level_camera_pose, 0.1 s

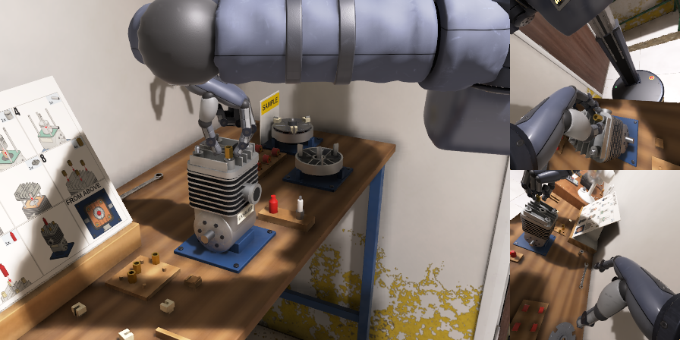R -114 287 1237, 0 100 0, -69 0 -73, 96, tips 15 -12 123, 24 104 125, 7 106 125, -10 40 66, -21 39 59. L -52 360 869, -1 100 0, -99 -1 -17, 18, tips 15 -31 124, 24 -64 126, 7 -64 126, -10 -41 66, -22 -39 60. Base. Camera 1380, -1 42 91, 100 1 0
R471572559500600500431500427096t500500500i500500500m500500500r500500500l500500500 L487590467499600500401499483018t500500500i500500500m500500500r500500500l500500500 B500500500

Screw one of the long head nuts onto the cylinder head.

R472572559500600500431500427096i500502499 L487590467499600500422499437018i500499500
